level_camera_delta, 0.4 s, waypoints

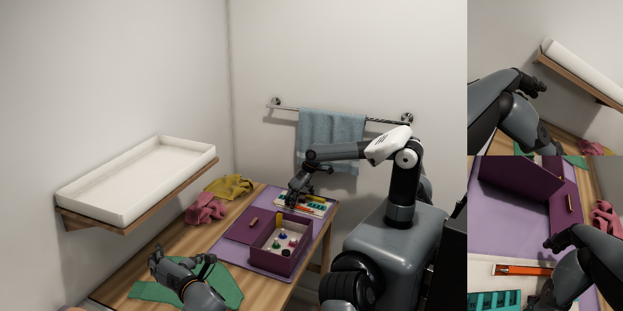R 253 914 1441, 11 97 22, -87 20 -44, 96, tips 17 -12 122, 29 103 124, 6 106 124, -13 40 66. L -166 663 799, 9 28 95, 99 10 -12, 96, tips 17 13 122, 29 -106 123, 6 -107 125, -18 -107 121. Base. Camera 974, -2 43 90, 100 4 0

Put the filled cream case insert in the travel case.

R500477500501518505470t500521502i498486500m500480500r500500500 L500500500 B500500500
